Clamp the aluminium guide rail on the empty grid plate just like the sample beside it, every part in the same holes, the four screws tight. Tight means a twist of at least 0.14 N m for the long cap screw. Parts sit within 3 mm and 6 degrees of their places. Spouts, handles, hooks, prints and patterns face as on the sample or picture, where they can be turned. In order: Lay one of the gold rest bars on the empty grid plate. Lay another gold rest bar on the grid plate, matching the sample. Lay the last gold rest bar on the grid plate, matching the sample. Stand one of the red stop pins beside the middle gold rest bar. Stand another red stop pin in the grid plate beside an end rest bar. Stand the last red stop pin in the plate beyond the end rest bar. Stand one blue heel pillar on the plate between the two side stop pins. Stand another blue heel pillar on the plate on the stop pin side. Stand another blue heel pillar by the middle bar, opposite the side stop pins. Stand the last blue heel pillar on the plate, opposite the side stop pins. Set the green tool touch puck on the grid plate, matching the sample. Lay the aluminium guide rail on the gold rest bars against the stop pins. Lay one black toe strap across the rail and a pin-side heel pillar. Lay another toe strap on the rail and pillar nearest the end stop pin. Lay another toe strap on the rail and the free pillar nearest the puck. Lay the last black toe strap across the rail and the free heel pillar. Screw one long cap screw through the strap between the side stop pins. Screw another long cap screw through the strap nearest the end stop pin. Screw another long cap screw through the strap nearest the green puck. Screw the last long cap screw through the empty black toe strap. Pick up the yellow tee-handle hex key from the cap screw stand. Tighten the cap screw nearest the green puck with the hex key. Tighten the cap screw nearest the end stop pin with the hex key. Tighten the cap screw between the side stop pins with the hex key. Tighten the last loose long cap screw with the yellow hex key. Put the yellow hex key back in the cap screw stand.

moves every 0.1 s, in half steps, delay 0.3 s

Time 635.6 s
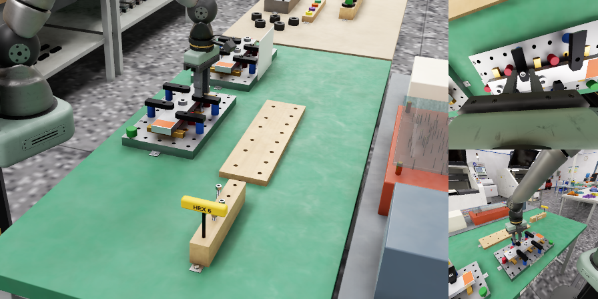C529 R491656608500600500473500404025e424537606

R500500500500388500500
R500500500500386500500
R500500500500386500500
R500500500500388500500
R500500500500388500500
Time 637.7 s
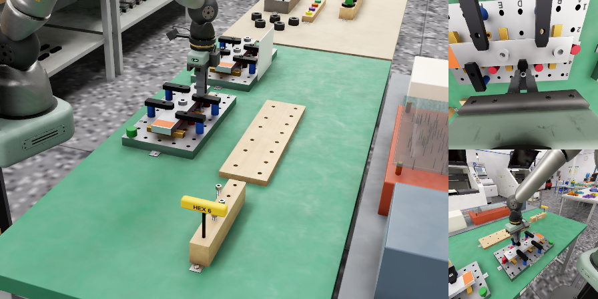C529 R491656608500600500529500596011e429538583

R500500498500614500500
R500500498500614500500
R500500498498612500500
R500500498498612500500
R498500498500612500500
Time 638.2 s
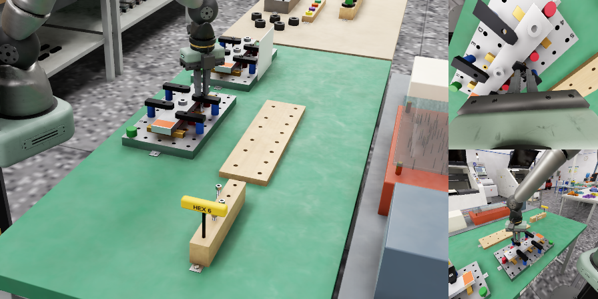C529 R492656608500600501597500526011e427537591

R498500498500614500500
R498500498500614500500
R498500498500612502500
R498500498500612502500
R498500500500614502500
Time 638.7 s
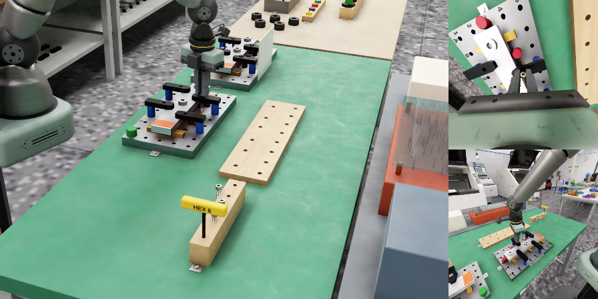C529 R492656608500600501568500426011e425536598

R498500500500614502500
R498500500500612502500
R498500500500612502500
R498500500500612500500
R498500500500612500500
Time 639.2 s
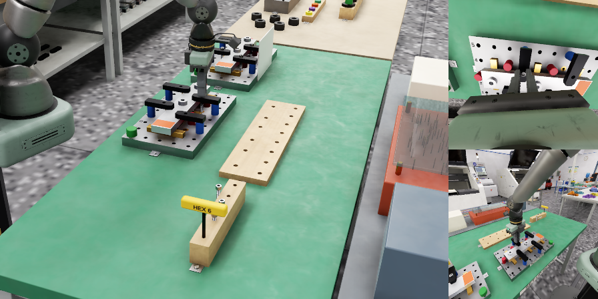C529 R492657608500600500466500406011e424537607

R498500500500614502500
R498500500500614502500
R498500500500612500500e496508530
R498500500500612500500
R500500500500612500500
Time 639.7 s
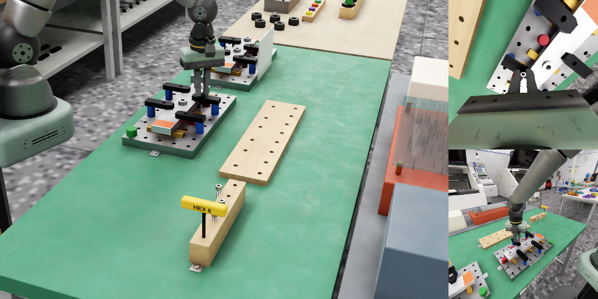C529 R492657608500600500401500486011e423539616

R500500500500614500500
R500500500500614502500
R500500500500604502514
R500500500500564500500
R500502500500522500500
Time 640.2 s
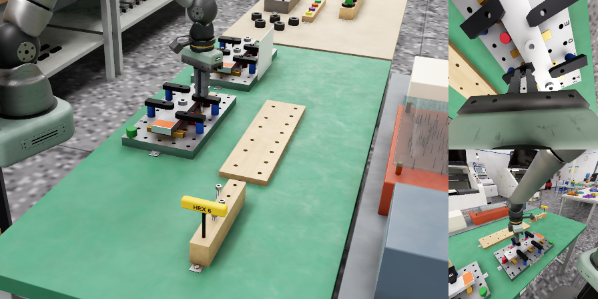C529 R491657608500600500442500581011e422543626

hold
R500500500498492500500
R500500500498452500500
R500500500500408500500
R500500498500390502500
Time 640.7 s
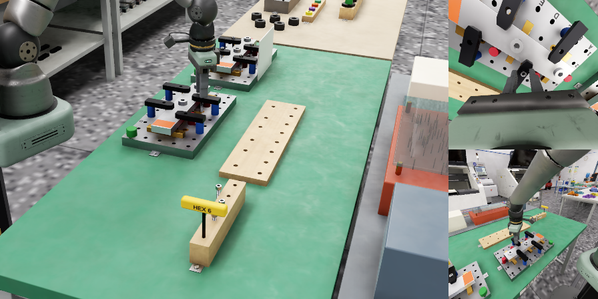C529 R492657608500600500466500594025e421545629

R500500500500388500500
R500500502500388500500
R500500500500390500500
R500500500500390500500
R500500500500388500500
